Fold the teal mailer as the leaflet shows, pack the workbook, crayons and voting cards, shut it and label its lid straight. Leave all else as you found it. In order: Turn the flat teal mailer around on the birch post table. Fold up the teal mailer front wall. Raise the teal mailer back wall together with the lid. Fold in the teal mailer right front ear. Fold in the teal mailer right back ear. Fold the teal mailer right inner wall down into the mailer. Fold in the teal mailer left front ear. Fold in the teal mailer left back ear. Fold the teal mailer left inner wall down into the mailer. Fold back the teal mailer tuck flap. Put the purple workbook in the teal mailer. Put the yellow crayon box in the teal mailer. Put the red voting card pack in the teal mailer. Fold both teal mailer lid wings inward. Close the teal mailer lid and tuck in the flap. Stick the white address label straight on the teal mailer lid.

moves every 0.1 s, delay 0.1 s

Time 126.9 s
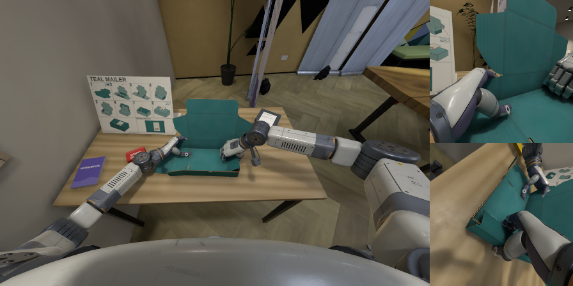C552 R522643346517597516402516506041t516521624i522578625m504575625r488586622l472578609e607576301 L468643363581556516485547413045t516482624i521422626m504423625r487422621l472420609e393613262 E500552

R503499501517498501500t500498500l500502500 Lt486508499i500503499
R502499500519497501500
R502500500520497500500i500498500r500496499
R503501499520498500500r500495499
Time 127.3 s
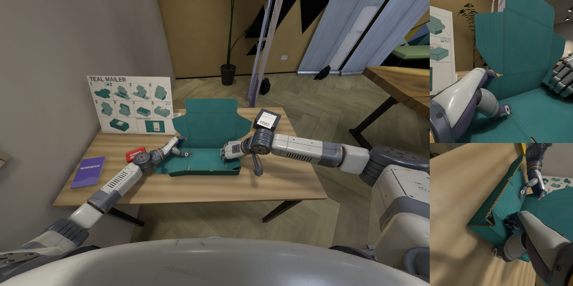C552 R523643348515591539401514506048t516518624i522582625m504580625r488592622l473582609e611578296 L468643363582555517486547413044t515482624i521424625m504423625r487422621l472420609e394613262 E500552

R503502499520498501500i500496500m500498499r500494499
R503504499520499501500t500503500i499497500m499497499r500498501l500497500 Lt486509498
R503508499519499500500t502509499i499492500m499494499 Lt486509499i500501501
R502511500514500500500t503519497i499485499m498489498 Li500500501
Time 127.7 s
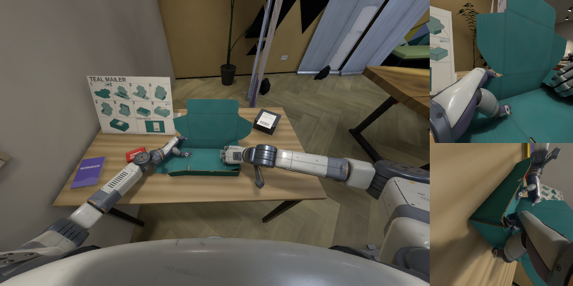C552 R522642348512576564401512505055t513517624i521587625m506586626r488589621l473580609e615585287 L468643363581556517486547413044t515482624i521424625m504423625r487422621l472420609e393613262 E500552

R502514501t505527495i500478499m498485497r500496500 Lt486510499
R500514501t505523495i500477498m498483496
R498513502t504512497i500485499m498489497r500497500
Rt502507499i500490500m498493498r500498500 Lt487511499
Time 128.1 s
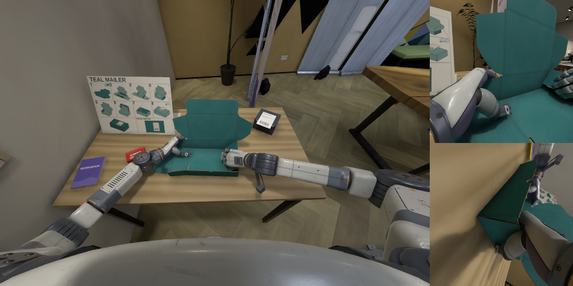C551 R523644348510572569401510503039t514528622i521582625m506583626r488586622l473579609e615586286 L467643364581556517486547413045t514482624i521422626m504423625r487422621l472420609e393613262 E500552

Rt501503500i501494501m498495499
Rt501500501i501496501m498496499 Lt488512499
Rt501497501i501497501m498497499
R499511502t501499501
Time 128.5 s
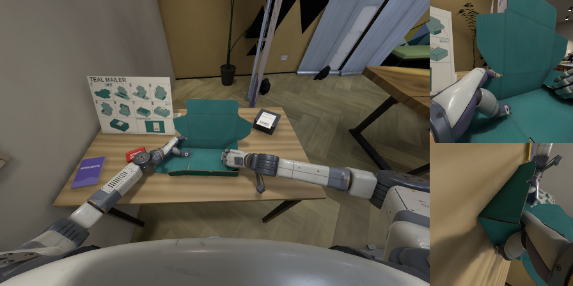C551 R523645348508572569400509503041t514525623i520581625m505582626r488585622l473579609e615586285 L467643364581556517486547413045t514482624i521422626m504423625r487422621l472420609e393613263 E500552

R501511505504502497500t502510498i501492500m499494498r500498500 Lt489513498i500503499
R504512507t503522493i501486499m499490497r500496500
R505513507504502497500t503524492i501485498m499490497r500496500 Lt489513499
R505514507r500496500 Lt490513499
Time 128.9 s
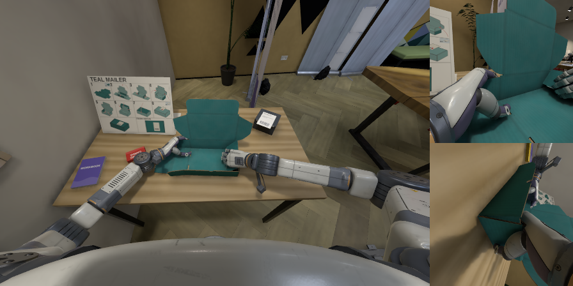C551 R523645348507572569400509502039t515527623i520580625m505582626r488583622l473579609e616586286 L468643364581556517486547413044t514482623i521423625m504423625r487422621l472420609e394613263 E500552

R505515506i501485499r500496500
R505516506 Lt490513499
Li500501501
R505517507
R506517507 Lt491513500i500501501
R507518507
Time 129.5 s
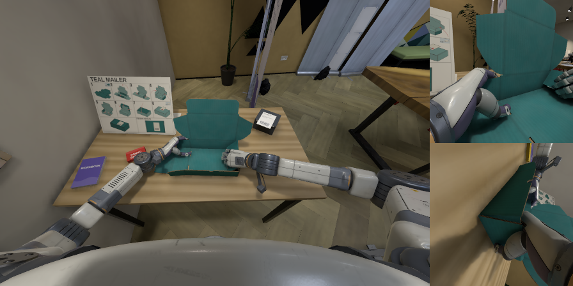C551 R524645349508572569400509502037t515528623i519579624m505581626r487582622l473579609e616586286 L468643364581556517486548413045t514482623i521422626m504423625r487422621l472420609e394613263 E500552

hold
hold
R507519507
Lt491513499i500503499
hold
Lt492514499
hold
Li499502500
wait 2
R505514507504502497500t501510497i501493500m499495499r500498500
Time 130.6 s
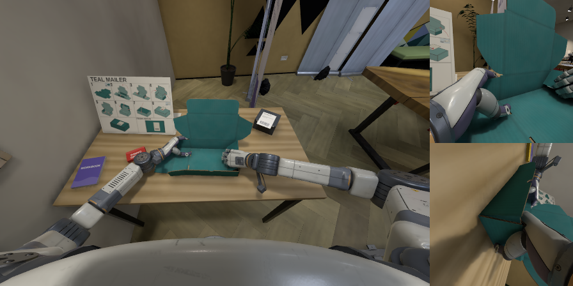C551 R524645349508572569400509502037t514528623i519579624m505581626r487582622l473579609e616586286 L468643364581556517486548413044t515482624i521423625m504423625r487422621l472420609e394613263 E500552

R503510507t500499500i500499500m500499500r500499500
R501505507t500498500i500502500m500502500r500502500l500502500 Lt492515499
R500502507503502499500t500497500i500503500m500503499r500503500l500503500 Li500501500
R499500506497502501500m500502499l500503500 Li500501501
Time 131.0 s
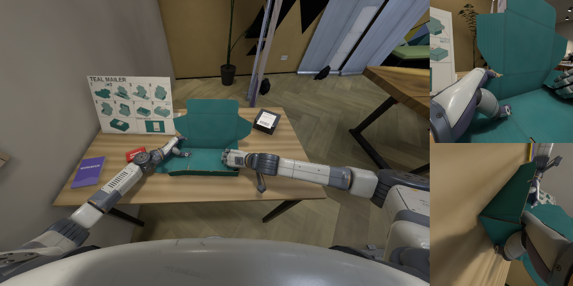C551 R523644348509572569401510502042t514526623i519583624m506584626r487584622l473580609e616586286 L467643364581556517486548413045t515483623i521423625m504423625r487422621l472420609e394613262 E500552

R499498504490501504500 Lt492513500i500500501
R499497502486500506500m500499500 Lt491512500
R499497502484500507500t500501500i500498500
R500496501483500507500e501472516
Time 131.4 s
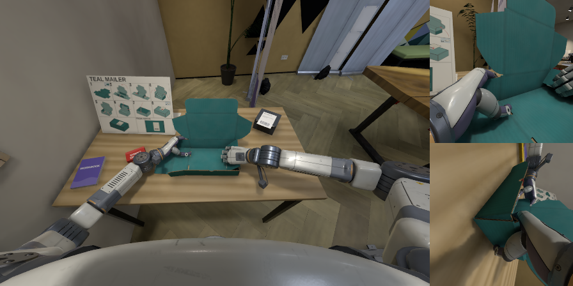C552 R523644348503582557400503501046t514524623i519584624m506585625r487586622l473582609e617581288 L467643364581556517486547413046t517483624i521422626m504423625r487422621l472420609e394613262 E500552

R500496500483500507500i500498501r501500500
R500496500484499507500t501503500 Lt490511499
R500497500483499508500i499497501 Li500501499
R501497500483500508500t502499501i501496501m498499500l500499500
